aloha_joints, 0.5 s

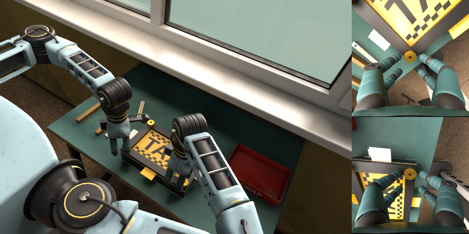R joints 86 80 -86 135 -91 90 48, 345 -273 82, -1 0 -100, -99 -10 1, 35, tips 19 -25 131, 19 26 131, -19 25 131, -19 -25 131. L joints 92 9 -92 107 -89 87 -35, 331 -57 82, 0 0 -100, -69 -73 0, 35, tips 18 26 132, 19 -26 131, -19 -25 131, -19 25 131. Torso joints 578. Base. Camera -11 -420 731, 62 32 -72, 55 -83 10
[1.609, 0.152, -1.610, 1.872, -1.550, 1.525, -0.608, 0.32, 0.018, 0.026, 0.132, 0.019, -0.026, 0.131, -0.019, -0.025, 0.131, -0.019, 0.025, 0.131, 1.500, 1.404, -1.507, 2.352, -1.582, 1.578, 0.843, 0.31, 0.019, -0.025, 0.131, 0.019, 0.026, 0.131, -0.019, 0.025, 0.131, -0.019, -0.025, 0.131, 0.578, 0.000, 0.000, 0.000]

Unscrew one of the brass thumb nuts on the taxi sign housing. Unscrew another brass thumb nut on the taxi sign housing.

[1.600, 0.167, -1.610, 1.810, -1.552, 1.528, -1.990, 0.32, 0.018, 0.026, 0.132, 0.019, -0.026, 0.131, -0.019, -0.026, 0.131, -0.019, 0.025, 0.131, 1.482, 1.382, -1.495, 2.270, -1.592, 1.575, 2.080, 0.31, 0.019, -0.025, 0.131, 0.019, 0.026, 0.131, -0.019, 0.026, 0.131, -0.019, -0.025, 0.131, 0.579, 0.000, 0.000, 0.000]
